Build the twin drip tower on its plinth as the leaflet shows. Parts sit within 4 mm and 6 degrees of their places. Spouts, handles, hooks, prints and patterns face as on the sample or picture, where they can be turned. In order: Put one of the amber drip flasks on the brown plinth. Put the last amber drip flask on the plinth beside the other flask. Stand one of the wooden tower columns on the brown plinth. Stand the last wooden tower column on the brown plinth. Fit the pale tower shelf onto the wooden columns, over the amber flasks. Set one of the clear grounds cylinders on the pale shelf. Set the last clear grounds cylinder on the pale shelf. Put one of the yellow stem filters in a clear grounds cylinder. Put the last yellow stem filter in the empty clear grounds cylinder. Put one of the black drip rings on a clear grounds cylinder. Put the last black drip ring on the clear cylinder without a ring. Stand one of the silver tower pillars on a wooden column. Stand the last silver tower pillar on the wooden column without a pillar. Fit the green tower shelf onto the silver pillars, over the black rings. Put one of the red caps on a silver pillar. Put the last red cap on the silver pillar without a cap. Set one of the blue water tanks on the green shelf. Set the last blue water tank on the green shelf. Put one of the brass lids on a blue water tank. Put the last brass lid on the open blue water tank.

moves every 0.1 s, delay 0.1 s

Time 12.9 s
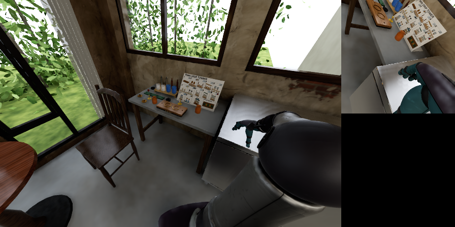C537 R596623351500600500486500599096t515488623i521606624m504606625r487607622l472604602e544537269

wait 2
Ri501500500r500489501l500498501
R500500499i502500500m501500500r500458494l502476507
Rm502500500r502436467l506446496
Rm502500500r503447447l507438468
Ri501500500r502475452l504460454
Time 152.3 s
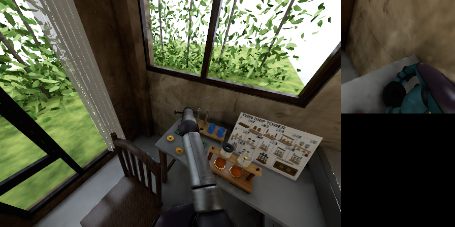C537 R534687455500600500508500600050t515513624i524578625m507578625r490540561l479540555e523602345

R520453465e498441479
R525453455500502501500r500501498l500501498
R528457449499502501500
R530461445499502500500
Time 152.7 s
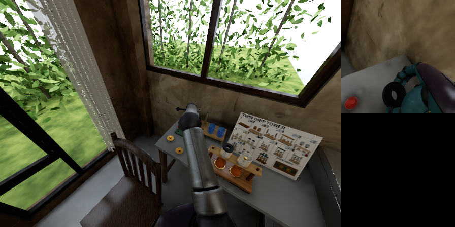C537 R539674447500600501509499600050t515513624i524578625m507578625r491540558l479540553e522586340

R531464444499502500500r499501498l500501499
R531466442499502500500
R532467442499502500500
R533468441499502500500
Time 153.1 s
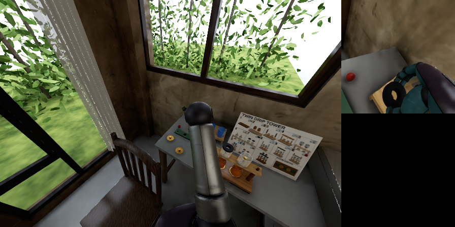C537 R550660426499600500512500599050t515513624i524578625m507578625r490541556l478542551e528562323

R533470441499502500500r500502499
R533470441499502500500
R532470441500502500500
R532470441500503500500
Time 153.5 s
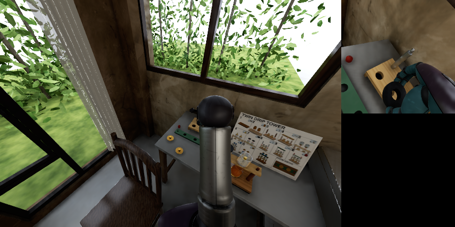C537 R560651409500600500514500599050t515513624i524578625m507578625r490543556l478542551e533552312

R533471441
R533471441499502500500
R533472441499502500500
R533472440499502500500
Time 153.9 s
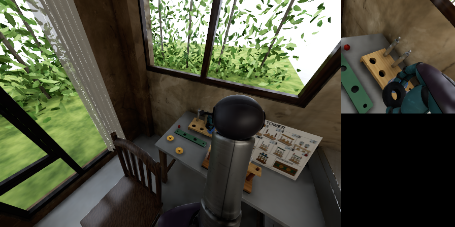C537 R572640388500600500517500599050t515513624i524578625m507578625r490543556l478542551e537541291

R533473440499503500500
R533474439
R533477439500502500500
R534479438500502500500
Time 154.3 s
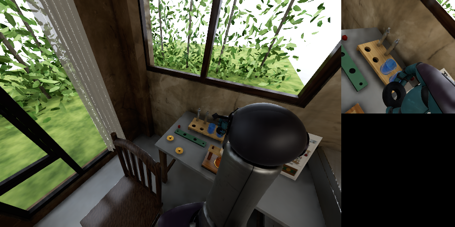C537 R583632368500600500520500598050t515513624i524578625m507578625r490543556l478542551e537537275

R534481438499503500500
R535485438499503501500
R533493440
R531504443500502500500
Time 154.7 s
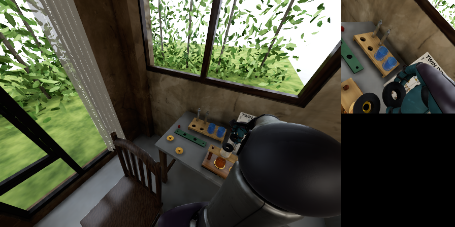C537 R594626347499600500523500597050t515513624i524578625m507578625r490543556l478542551e534536264

R525513454500502500500
R516521469
R509520484
R504514493
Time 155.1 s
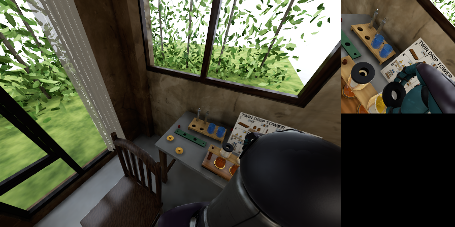C537 R601630333499600500524500597050t515513624i524578625m507578625r490543556l478542551e534536264

hold
hold
hold
hold
hold
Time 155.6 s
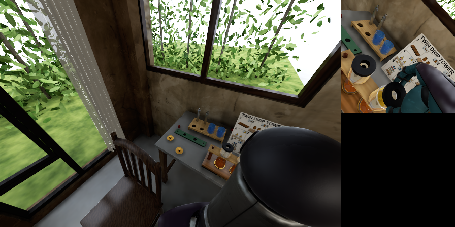C537 R602633332499600500525500597050t515513624i524578625m507578625r490543556l478542551e535536265

hold
R499501501t500518497m499492498
hold
hold
R499500500
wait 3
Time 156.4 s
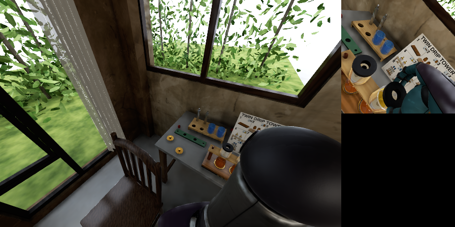C537 R602633333499600500525500597050t514513624i524578625m506578625r490543556l478542551e535536265

R499502500501500505500
R499505500503500510500
R500507500503500513500
R501508500504500513500
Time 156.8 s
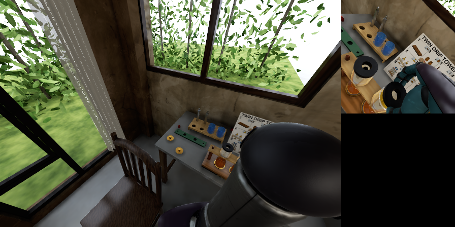C537 R601634333491600502525500597050t514513624i524578625m506578625r490543556l478542551e537536269

R501508500503500509500
R501508499
R503505498
R504503498499500500500
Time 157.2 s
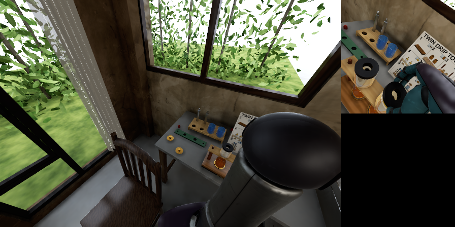C537 R601637333483598504524500597050t514513624i524578625m506578625r490543556l478542551e540537273

R502502499498500494500
R499503500497500489500
R496504500497500486500
R496505500497500488500
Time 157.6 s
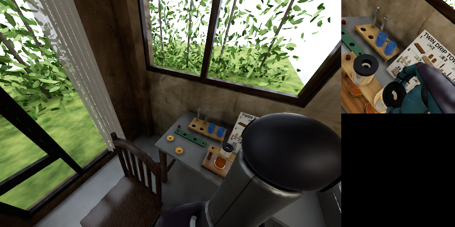C537 R602638333492600502525500597050t514513624i524578625m506578625r490543556l478542551e538537271

R497504500498500492500
R499502500
hold
hold
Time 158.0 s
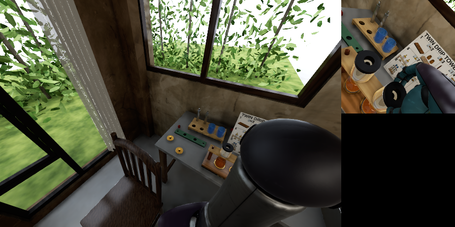C537 R601639333499600500525500597050t514513624i524578625m506578625r490543556l478542551e537536269

hold
Rt500509499i500495499m500496499
R500500499t500501500i500499500m500499500
R500499499t500498500i500502500m500502500
R500498499t500496500i500505500m500504500
R500493500t500492500i500511500m500510500r500499502l500499502
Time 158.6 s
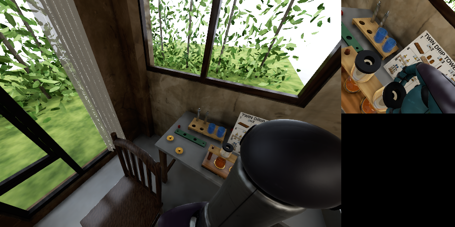C537 R601638332499600500525500597054t514511624i524580625m506580625r490543556l478542551e537536268

R500486502r500497503l500498504
R498479510t501496500i500506500m500506500r500498506l500499503
R495476521t501500500i500501500r500499504l501499505
R492478538l501499504
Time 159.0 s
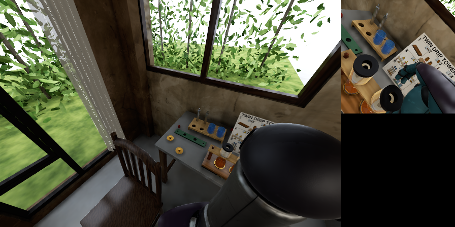C537 R601633335499600500525500597069t515505624i524589625m506588625r490541561l478540555e535536266

R489483552r500500502l501499504
R487489563r500500502l500500502
R486494567r500500502l500500502e505504536
R486497568r500500502
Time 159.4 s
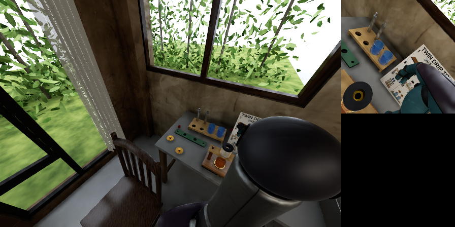C537 R597628354499600499524501597068t515505624i524589626m506588625r490541563l478539559e537537273

R486499569r500500502
R485500569r500500502
R485501568
R485502568501500499500
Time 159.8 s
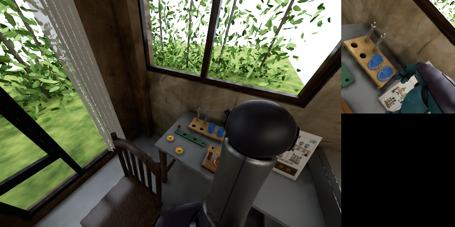C537 R593628377499600499525501597068t515505624i524589626m506588625r490541566l478539560e538540288

R485503568
R486503568
R486503568
R486504567
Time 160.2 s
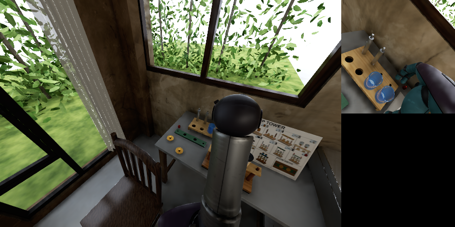C537 R588630400500600499525501597068t515505624i524589626m506588625r490541566l478539560e538547304

R486507567
R486512566e497539551
R486518564
R487527560
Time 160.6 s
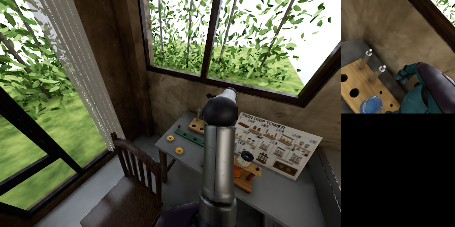C537 R584632420500600499525501597068t515505624i524589626m506588625r490541566l478539560e538556317

R488536554
R491545543
R494550532
R497546519
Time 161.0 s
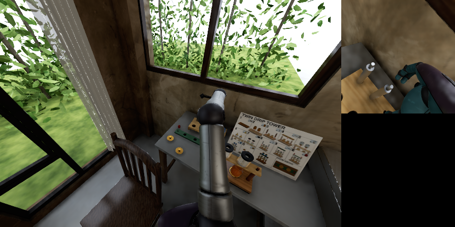C537 R580647439500600499525501597068t515505624i524589626m506589625r490541566l478539560e539575334

R498536509
R499522502
hold
hold
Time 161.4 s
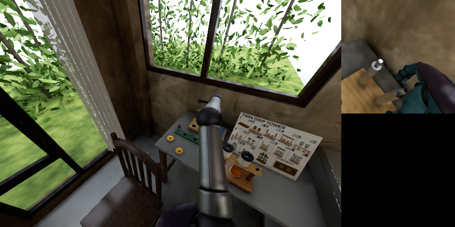C537 R580656441500600500525500597068t515505624i524589626m506589625r490541566l478539560e540580337

R500500499
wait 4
R500499498
hold
hold
hold
R500507499t500506500i500495500m500494500
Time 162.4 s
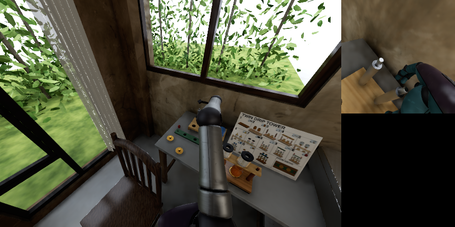C537 R580657441500600500525500597068t515505624i524589626m506589625r490541566l478539560e540579337

R500515500t500512500i500489500m500488500
R501524500t500512500i500489500m500488500
R501526500t500511500i500488500m501488500
R501523499t500508500i500495500m501495500
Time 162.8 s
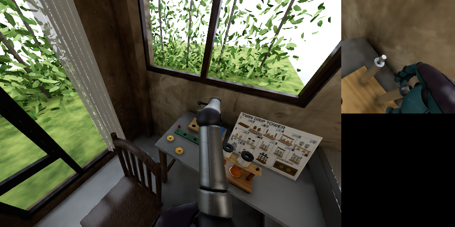C537 R580662441500600500525500597047t515516624i524578626m506577625r490541566l478539560e541582338

R500518499t500502500i500494500m500495500
Rt500503500
R500505499t500501500i500498500
Rt500508499i500496499m500496499r500500499l501500498
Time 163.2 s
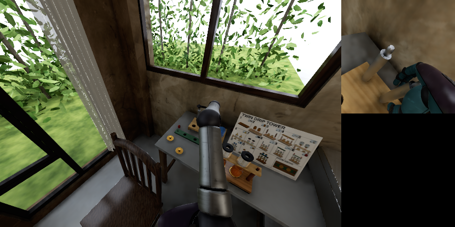C537 R580668441500600500525500597035t515521624i524571626m506571625r490541566l478539560e541584339

Rt500503500i500498500m500499500r500499500l501500500
Rt499500500i500499500
Rt500497500i500501500r500500501l500500501
Rt500504500i500495500m500496500
